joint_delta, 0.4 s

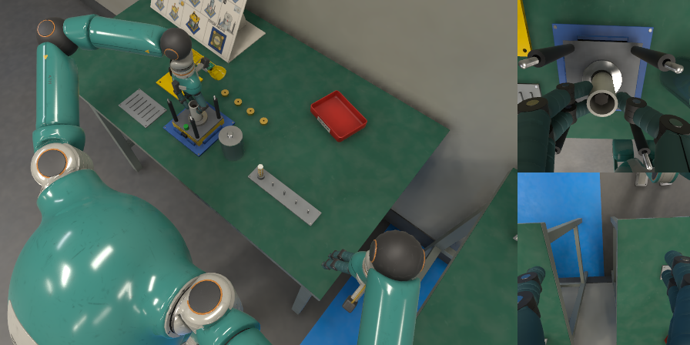R joints 115 127 -55 119 122 -108 -62, 322 -427 203, 1 1 -100, 0 100 1, 126, tips 0 -75 146, 12 74 147, -12 74 147. L joints 131 80 -82 115 -71 91 -29, 466 207 105, 0 0 -100, -3 -100 0, 22, tips 0 20 145, 12 -20 146, -12 -19 146. Torso joints 323. Base. Camera 97 -376 968, 33 31 -89, 65 -76 -2

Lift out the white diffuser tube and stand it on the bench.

Ri500500500 L513499511489515520497485t500490497i500510497m500508498 B500500500
